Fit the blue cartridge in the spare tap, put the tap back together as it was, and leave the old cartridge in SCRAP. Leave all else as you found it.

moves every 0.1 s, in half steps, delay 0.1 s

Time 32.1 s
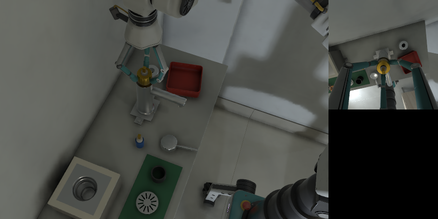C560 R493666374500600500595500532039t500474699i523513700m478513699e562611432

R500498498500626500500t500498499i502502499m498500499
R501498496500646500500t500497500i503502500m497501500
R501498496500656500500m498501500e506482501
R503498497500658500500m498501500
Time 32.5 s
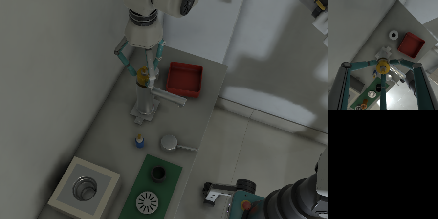C560 R493666374500600500591500458045t500471699i525515699m476514699e563609432

R500498498500658500500i501500500m498501500
R502498499500658500500t500499501e504482499
R500498498500658500500
R501498496500658500500
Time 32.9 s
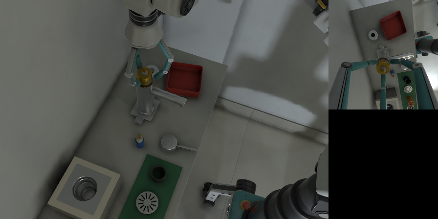C560 R493666374500600500524500403047t500470700i526515699m474515699e564606432

R501496496500658500500t500499500e504482499
R503498497500658500500
R503496497500658500500m499500501e508478500
R503498497500658500500
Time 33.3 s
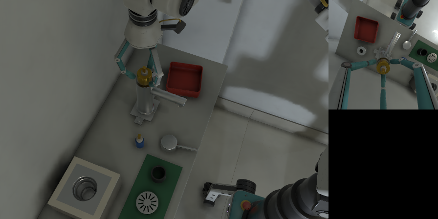C560 R493666374500600500431500428049t500469700i526515699m474515699e564602431

R500498498500658500500
R500498498500660500500e505478497
R501496496500660500500
R501496496500658500500
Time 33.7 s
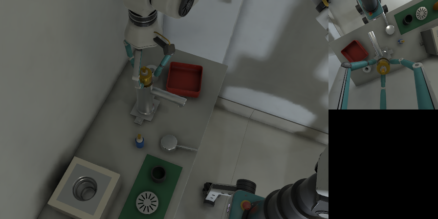C560 R493666374500600500400500510049t500469700i526515699m473515700e565599431

R500496498500658502500e507478498
R500498498500658500500
R502498499502658500500
R503498497500658500500e507474496
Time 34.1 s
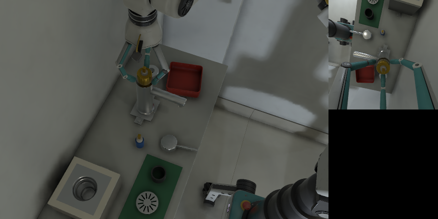C560 R493666374500600500445500584049t500469700i526515699m473515700e565595430

R501498496501652502500
R502498499500624502500
R503498497500588500500t500503500i498499500m503499500
R500498498500552500500t500505500i496498500m505498500
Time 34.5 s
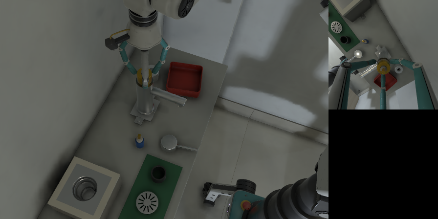C560 R493666374500600500505500600048t500469700i526515699m474515700e566591429

R500498498500526500500t500505500m505498500
Rt500505500i496498500m505497500
R502496499500492500500t500504499i495497499m505497499
R502496499500448500500t500516495i480488493m520488493
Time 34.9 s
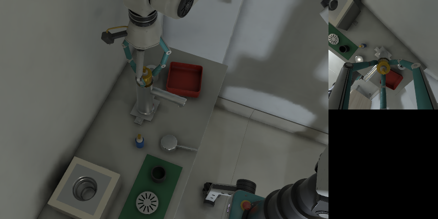C560 R493666374500600500514500599038t500475699i522513700m479512700e566591429

R501498496500400500500t500528489i465480484m534480484e499516506
R501498496500366500500t500530489i462478483m538479482
R503496497500350500500t500527490i465479484m537481483
R502496499500346500500t500527490i465478483m538481482e494530507
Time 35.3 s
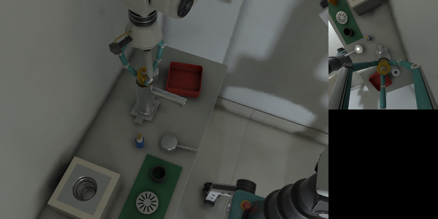C560 R493667374500600500444500583034t500478698i521513699m479511699e566594430

R500496498500344500500i465478484m538481483
R500496498500344500500i464478483e495526505
R501496496500342500500t500528490i462477483m539480482
R501496496500342500500e499522506
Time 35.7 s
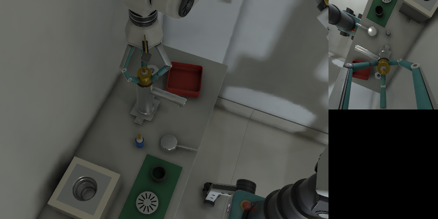C560 R493667375500600500400500509034t500478698i521512699m480511699e565598431

R501496496500342500500
R501496496500344500500
R501496496500344500500t500527490i463478483m538481482e495520503
R501496494500344500500
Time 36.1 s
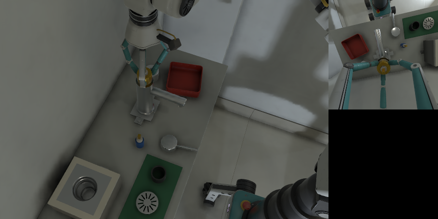C560 R493666375500600500430500429034t500478698i521512699m480511699e564602432

R501496494500344500500
R501494494502342500500e496518501
R503494495502342500500t500528490m540481482
R503494495502342500500i462477482m540481481
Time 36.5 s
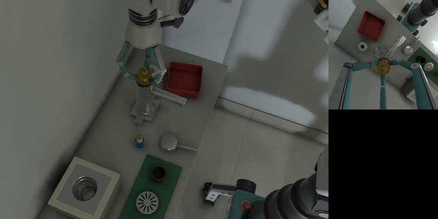C560 R493666375499600500511500401034t500477698i521512699m480511699e564605432

R503494495500344498500e496520501
R503492495500344498500
R503492495500344500500e500512502
R505492497502342500500
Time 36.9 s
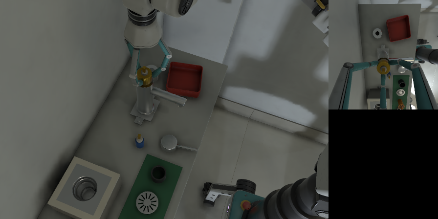C560 R493666374500600500584500445034t500477698i521512699m480511699e563608432

R505492497502342500500
R505492497502344500500
R505490497500352500500e500514502
R505490497500392500500
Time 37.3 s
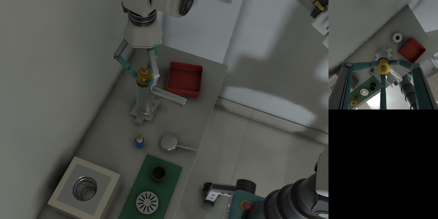C560 R493666374500600500596500528034t500477698i521512699m480511699e562611432

hold
Ri462478482m540482482
hold
R502492499
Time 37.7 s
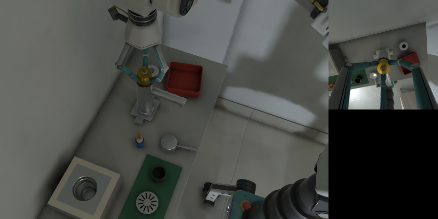C560 R493666374500600500590500544034t500477698i521512699m480512699e562611432

hold
Rt500514496i480489493m521490493
R502494499500504500500t500499500i500500501m500499500
R502496499500518500500i501500500m499500500
R502498499500542500500t500499500i501501500m499501500
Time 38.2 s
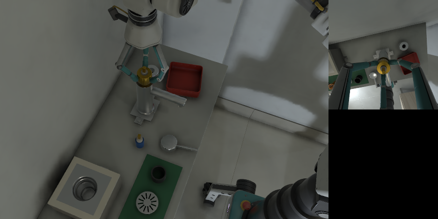C560 R493666374500600500592500540038t500475698i523512700m478513700e562611432

R502498499500576500500t500499499i501501499m499501499
R502498499500610500500t500498500i502502500m498501500e504488501
R502498499502636500500t500498500m497501500
R501498496502650500500t500498500i502501500m498501500
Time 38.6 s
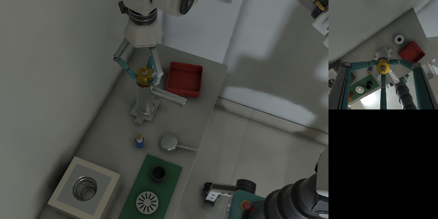C560 R493666375500600500600500490043t500473698i525514699m477514699e563610432

R501498496502656500500t500499500e506482501
R501498496500658500500i501501500m498501500
R501498496500660500500t500499501
R503498497500660502500t500498501e508482502
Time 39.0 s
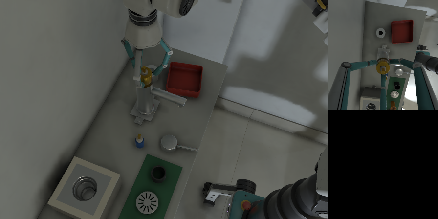C560 R493666374500600500555500416046t500471698i526514699m475515699e563607432

R500498498500658500500
R502498499500658500500m499500500
R500496498500658500500i501501500e504484499
R501498496500658500500
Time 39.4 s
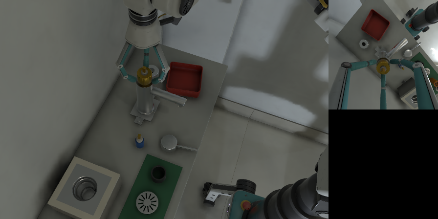C560 R493666374500600500469500405048t500470699i526515699m474515699e564604431

R501496496500658500500e508478500
R503498497500658500500
R502498499500658500500
R500498498500658500500t500499500e508480500
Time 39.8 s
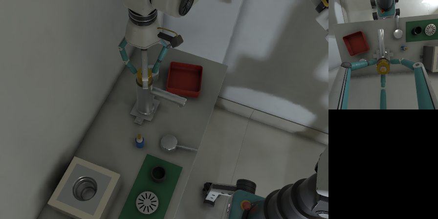C560 R493666374500600500403500476049t500470699i527515699m473515699e564600431

R501496496502658500500
R501496496502658500500
R501496496502658500500e507478498
R502498499500660502500
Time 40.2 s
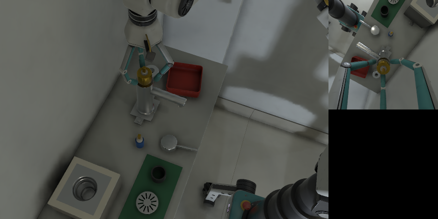C560 R493666374500600500420500561049t500469699i527515699m473515699e565596430

R502496499500660502500e511474498
R503498497500658502500
R501498496500640500500
R501498496500606500500
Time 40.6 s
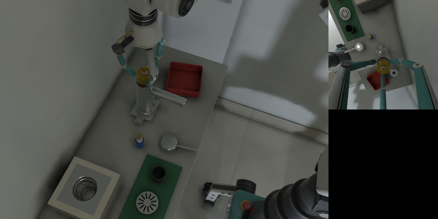C560 R493666374500600500485500599049t500469699i527515699m473515699e566592430

R500498498500568500500t500504500i496498500m504498500e506488499
R500498498500538500500
Rt500504500
R500498498500504500500t500504500i496498500m504498500
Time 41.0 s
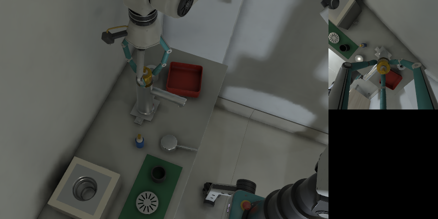C560 R493666374500600500517500599041t500473699i523514699m477513699e566590429

R502496499502472500500t500504500i496498500
R502496499502424500500t500508498i489494497m511494497
R503498497500380500500t500522492i472483488m529484488
R501498496500356500500t500535486i457473478m543476478e500526510
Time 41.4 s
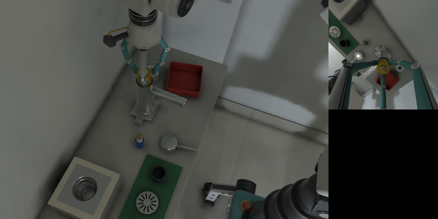C560 R493666374500600501484499599035t500476699i520514699m479511699e566593429

R501498496500346500500t500533487i459473479m541477479
R501496496500344500500i460472479m542478480
R501496496500344500500t500531488i461471479e498526508
R501496496500344500500i462471479m542479480
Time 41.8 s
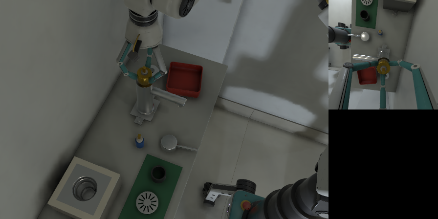C560 R493666374500600500409500542034t500477698i519514699m480511698e565597431

R501496496500344500500i462471480
R501496496500342498500e493524502
R501496496500342498500
R501496496500342498500i462470479m542479480
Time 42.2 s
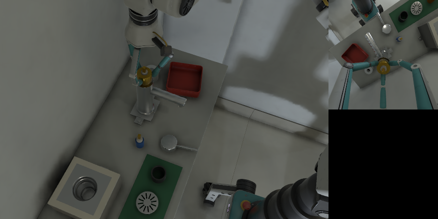C560 R493666375500600500410500456034t500477698i520514699m480511698e564600431

R503496495500344500500e497524505
R503496495500344500500
R503496495500344500500e499518504
R503496495500342500500
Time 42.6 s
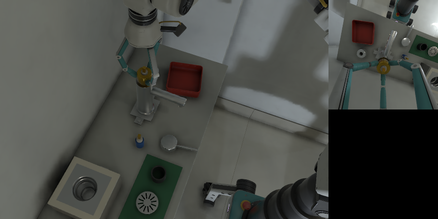C560 R493666375500600500467500406034t500477698i520513699m480511698e564604432

R503494495502342500500
R505494497502344500500e498516501
R505494497502344500500t500533487i460469478m543479479
R505494497502344499500
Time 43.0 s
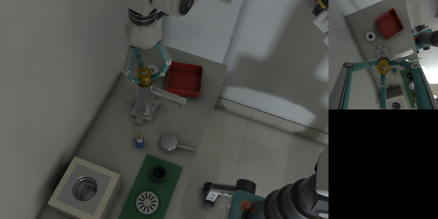C560 R493666374500600500561500421034t500477698i520513699m481511698e563607432

R505492497502342499500e498516501
R502492499500342500500e500512502
R502492499500344500500
R502492499500344500500
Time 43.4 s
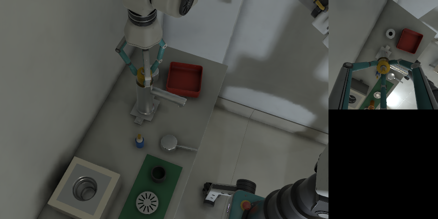C560 R493666374500600500600500498034t500477698i521512699m482512698e562609432

R502492499502370500500
R502492500502416500500
hold
Ri459470477m541477479
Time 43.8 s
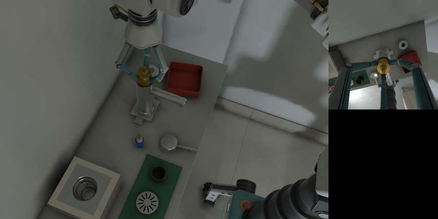C560 R493666374500600500590499544034t500477698i521512699m482512698e562612431

hold
hold
R500494498500504502500t500525491i468477485m532483486
R500496498500510502500t500509498i489492497m511494497
R500496500500530500500t500499500i501500500m499500500
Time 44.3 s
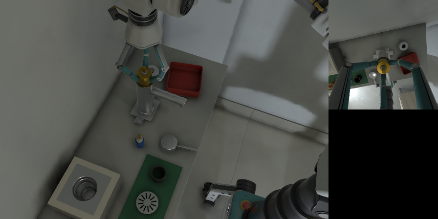C560 R493666374500600500590500544034t500476698i521512699m481512698e562612432

R500496500500556500500t500499500i501501500m499500500e504488501
R500498500500596500500t500499500i501501500m499501500
R502498499500626500500t500499500i501501500m499500500
R503498497500648500500t500497500i502501500m499499500
